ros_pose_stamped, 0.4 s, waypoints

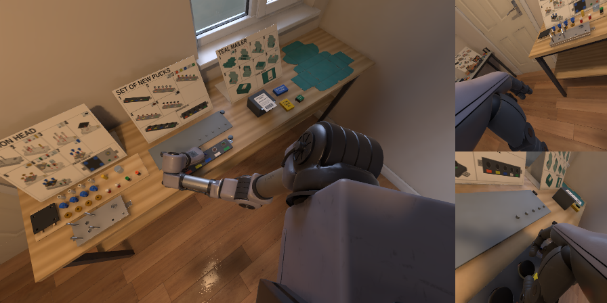R 425 -372 29, 1 2 -100, -38 -93 -2, 19, tips 14 23 108, 23 70 110, 5 44 69, -12 42 61, -27 38 55. L 320 309 187, 0 0 -100, -100 0 0, 96, tips 15 12 123, 26 -105 124, 5 -106 125, -16 -106 122, -40 -102 103. Base. Camera 176 -61 865, 11 -43 -89, -97 -25 0
right_pose: {position: {x: 0.4247, y: -0.3723, z: 0.0286}, orientation: {x: -0.981, y: 0.192, z: -0.004, w: 0.009}}
right_gripper: {position: 0.0194}
right_thumb: {thumb_x: 0.0143, thumb_y: 0.0227, thumb_z: 0.1082}
right_index: {index_x: 0.0230, index_y: 0.0698, index_z: 0.1095}
right_middle: {middle_x: 0.0050, middle_y: 0.0442, middle_z: 0.0686}
right_ring: {ring_x: -0.0116, ring_y: 0.0418, ring_z: 0.0606}
right_little: {little_x: -0.0272, little_y: 0.0379, little_z: 0.0554}
left_pose: {position: {x: 0.3204, y: 0.3095, z: 0.1870}, orientation: {x: 0.707, y: -0.707, z: 0.000, w: 0.000}}
left_gripper: {position: 0.0960}
left_thumb: {thumb_x: 0.0150, thumb_y: 0.0120, thumb_z: 0.1231}
left_index: {index_x: 0.0259, index_y: -0.1054, index_z: 0.1244}
left_middle: {middle_x: 0.0050, middle_y: -0.1062, middle_z: 0.1253}
left_ring: {ring_x: -0.0161, ring_y: -0.1064, ring_z: 0.1217}
left_little: {little_x: -0.0397, little_y: -0.1020, little_z: 0.1032}
base: {forward: 0.0000, left: 0.0000, turn_left: 0.000}

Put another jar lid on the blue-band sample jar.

right_pose: {position: {x: 0.4526, y: -0.3417, z: 0.0347}, orientation: {x: -0.997, y: -0.080, z: -0.006, w: 0.006}}
right_thumb: {thumb_x: 0.0156, thumb_y: 0.0226, thumb_z: 0.1084}
right_index: {index_x: 0.0226, index_y: 0.0695, index_z: 0.1095}
right_middle: {middle_x: 0.0050, middle_y: 0.0435, middle_z: 0.0740}
right_ring: {ring_x: -0.0116, ring_y: 0.0407, ring_z: 0.0652}
right_little: {little_x: -0.0271, little_y: 0.0375, little_z: 0.0591}
left_pose: {position: {x: 0.3203, y: 0.3099, z: 0.1867}, orientation: {x: 0.707, y: -0.707, z: 0.000, w: 0.000}}
left_thumb: {thumb_x: 0.0150, thumb_y: 0.0119, thumb_z: 0.1231}
base: {forward: 0.0001, left: 0.0000, turn_left: 0.000}
